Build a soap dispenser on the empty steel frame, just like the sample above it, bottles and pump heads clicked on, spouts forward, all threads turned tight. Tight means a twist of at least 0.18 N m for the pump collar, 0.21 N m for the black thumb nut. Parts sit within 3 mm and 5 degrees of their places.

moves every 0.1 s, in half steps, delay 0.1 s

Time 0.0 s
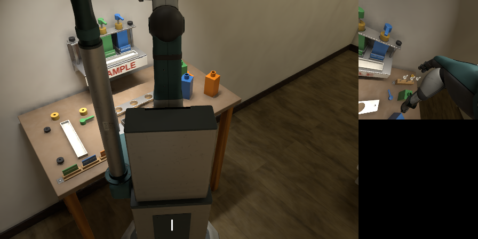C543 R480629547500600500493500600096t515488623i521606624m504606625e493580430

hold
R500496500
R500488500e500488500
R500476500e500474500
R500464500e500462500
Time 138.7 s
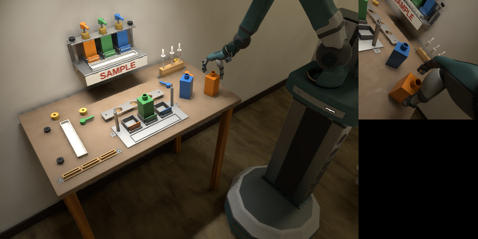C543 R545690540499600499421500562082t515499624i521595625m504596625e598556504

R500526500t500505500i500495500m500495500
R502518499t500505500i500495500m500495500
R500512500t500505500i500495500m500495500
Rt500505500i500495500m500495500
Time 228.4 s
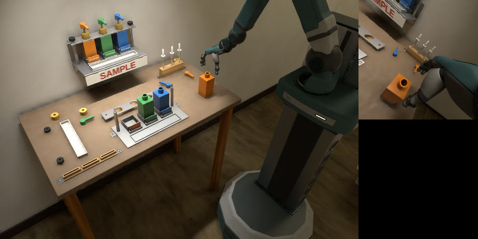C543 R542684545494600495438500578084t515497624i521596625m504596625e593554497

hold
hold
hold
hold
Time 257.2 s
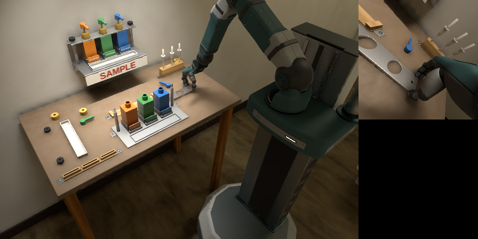C543 R519715550510599496440509579042t515517625i521572625m504575625e554581498

R541508526503498493500t500507499i500496500m500498500
R541506526503500493500t501506499i500497500
R541506524t501506499i500496500m500497500
R537502524504500495500t501506499i500495499m500497499
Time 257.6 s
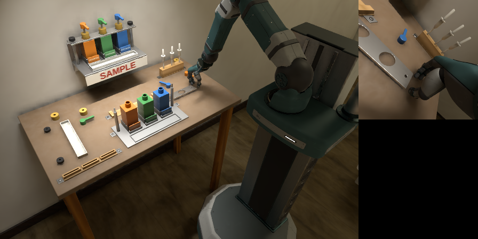C543 R527716555514599499439510579031t515524623i521567624m504573625e558582501

R534500523t501506499i500495499m500496499
R526498519502500496500t499500501i500499501m500496500
R515498512t499499502i500500502m500497501
Ri500500501m500497501
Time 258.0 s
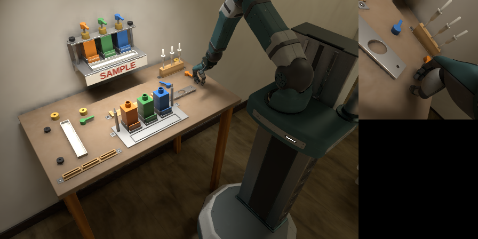C543 R533716560517599501440510579023t516528623i521563625m504569624e561582503

Rt500503501i500496501m500496501
Rt500505500i500495500m500496500
Rt500506500i500495500m500495500
Rt500505500i500493500m500495500
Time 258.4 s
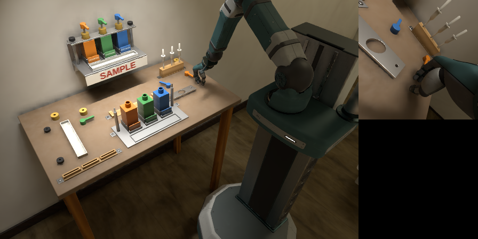C543 R533716560517599501440510579016t515531625i521560626m504564625e562582503

Rt500505500m500495500
Rt500505500i500494500m500495500
Rt500505500i500495499m500495500
R500498500t500494500i500504500m500504500
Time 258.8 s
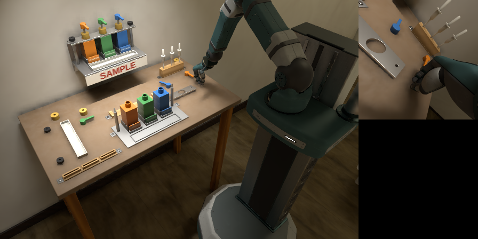C543 R533716560517599501440510579004t515537625i521553626m504558625e562582503

R500492500t500481500i500521500m500516500
R500486500t500470500i500529501m500529500
R500486500t500475500i500529500m500524500
R498488497t500485499i500518499
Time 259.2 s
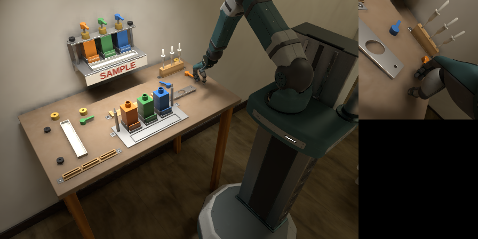C543 R533714560517599501440510579045t515516625i521575627m504578626e562581502

R482480487499500503500m500505500
R465470475499500506500m500502500
R446472461499502510500
R435480451499502513500
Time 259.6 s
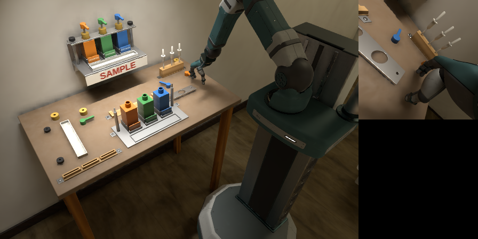C543 R528709556514599500440508579066t515507624i521588625m504587626e561577499

R445490455496502509500
R461496468497500507500
R478504481
R488510489499500503500
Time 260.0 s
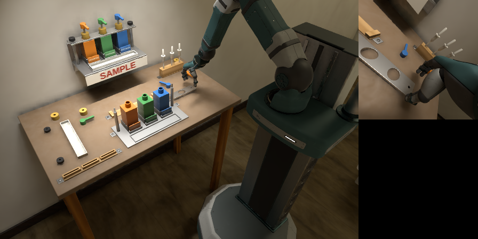C543 R518707548507600499440505580066t515506624i521588625m504588626e556575494

hold
R497504499
hold
hold
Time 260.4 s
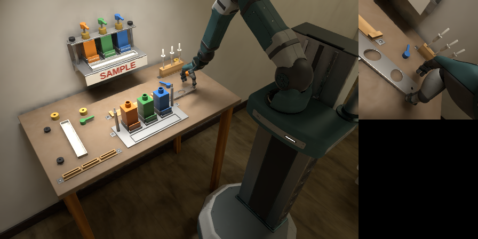C543 R517709547507600499440505580066t515506624i521588625m504588626e555576495

B501500500
B510500500
B525500500
B539500499
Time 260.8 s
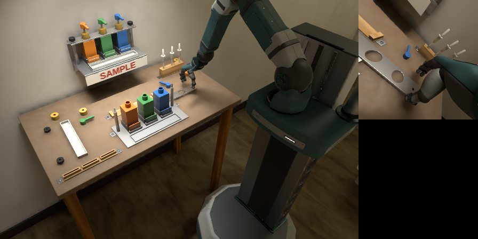C543 R515709546506600498440505580066t515506624i521588625m504588626e554576494

B546500499
B544500499
B534500500
B519500500
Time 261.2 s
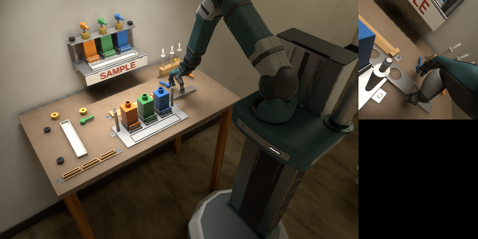C543 R500709534507600499440505580066t515506624i521588625m504588626e540576483

hold
hold
hold
hold
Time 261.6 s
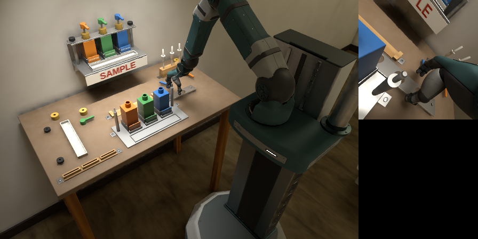C543 R498709533507600499440505580066t515506624i521588625m504588626e536576480

hold
hold
R489502490499500503500
R475506480499500506500
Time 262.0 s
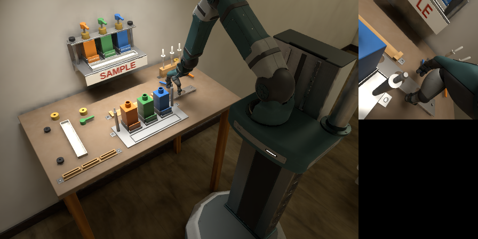C543 R498709533506600499440505580066t515506624i521588625m504588626e536576480

R474510478
R480512484499500503500
R490512492
R495510496
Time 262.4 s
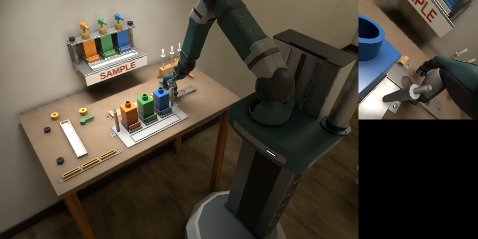C543 R493711529504600498440504580066t515506624i521588625m504588626e533577479

R496506498500500500500
hold
hold
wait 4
R502514499
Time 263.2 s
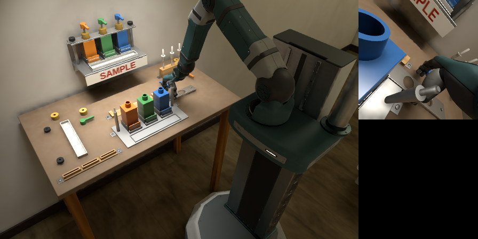C543 R492712529503600498440504580066t515506624i521588625m504588626e532578479

R502526499
R500526500
R500516500
R502508499
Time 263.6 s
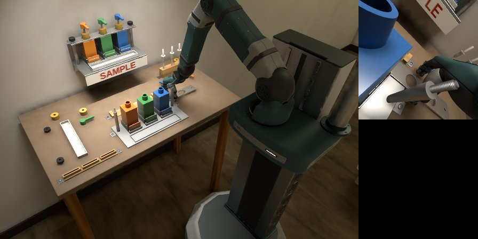C543 R492716529503600498440504580066t515506624i521588625m504588626e531581481

hold
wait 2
R501504497
Ri499499500m499500500
hold
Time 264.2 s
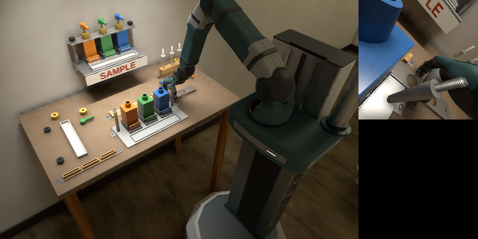C543 R492717529503600499440503580066t515506624i521588625m504588625e531582481

hold
Rt500506500i500495500m500495500
hold
Rt500506500i500495500
Rt500505500i500495500m500495500
Rt500504500i500495500m500495500
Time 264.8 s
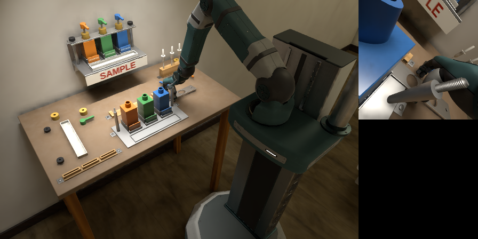C543 R492717529503600499440503580058t515512624i521585625m504583625e531582481

Rt500499500i500495500m500495500
Ri500495500m500495500
Ri500495500m500499500
Ri500495500m500501500
Rt500506500i500497500m500499500
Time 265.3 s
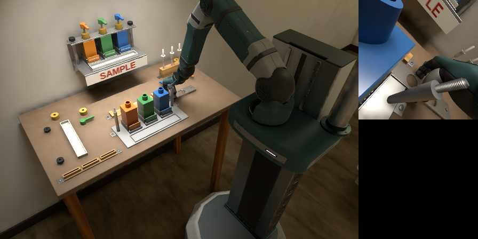C543 R492717529503600499440503580053t515512624i521581625m504578625e531582481

Rt500509500i500496500m500497500
Rt500509500i500495500m500496500
Rt500509499i500494500m500495499
R503500498t500510499i500494500m500493499
R503496498t500511498i500493499
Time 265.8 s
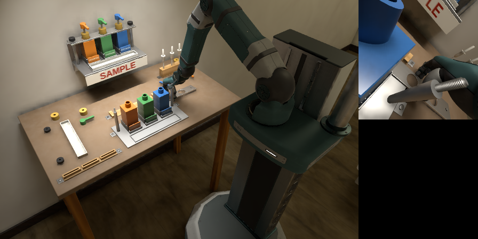C543 R492717529503600499440503580048t515516624i521579625m504578625e531582481

R502490499t500512498i500493499m501492498
R500486500
R498486504
R498486504t500511499i500495500m500492499
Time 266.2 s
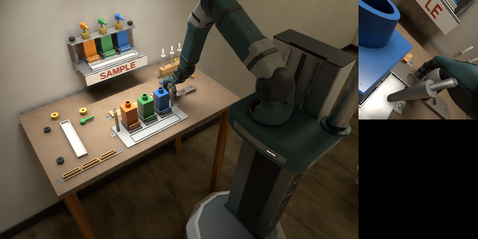C543 R493715528503600498440504580042t516518624i521575625m504577625e531581480

R498490501t500512498i500494499
R500492500t501514498i500493499m500491498
R500496500t501515497i500494499m500488497
hold
